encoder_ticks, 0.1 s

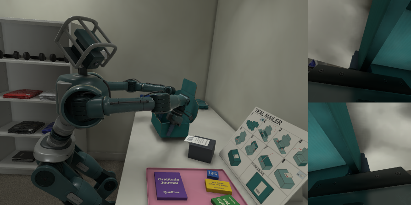R joints 97 11 -105 66 -63 93 -127, 482 -43 46, -34 0 -94, -1 -100 0, 9. L joints 85 34 -85 77 97 -105 43, 490 197 44, -30 1 -95, -2 -100 0, 9. Torso joints 259. Base. Camera 128 -1064 502, 24 94 -25, 97 -23 7
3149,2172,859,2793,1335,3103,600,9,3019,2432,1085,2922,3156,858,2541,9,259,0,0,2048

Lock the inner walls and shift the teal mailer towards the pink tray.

3149,2165,859,2799,1334,3099,608,5,3016,2450,1087,2940,3158,860,2547,6,259,0,0,2048
